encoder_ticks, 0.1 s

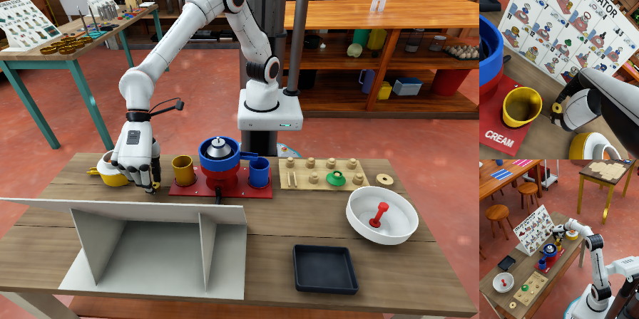R joints 39 29 92 28 42 -75, 643 -338 776, -1 2 -100, 100 -1 -1, 14, tips 21 41 176, 22 89 178, 9 64 89, -15 61 79, -31 59 72. Torso joints 330. Camera 1170 -40 1328, -76 -5 -65, -5 100 -2
2487,2373,3091,2365,2529,1189,14,21,41,176,22,89,178,9,64,89,-15,61,79,-31,59,72,330

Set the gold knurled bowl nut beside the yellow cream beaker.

2486,2381,3104,2393,2504,1171,0,22,50,174,23,80,175,9,64,89,-15,62,79,-31,59,72,330
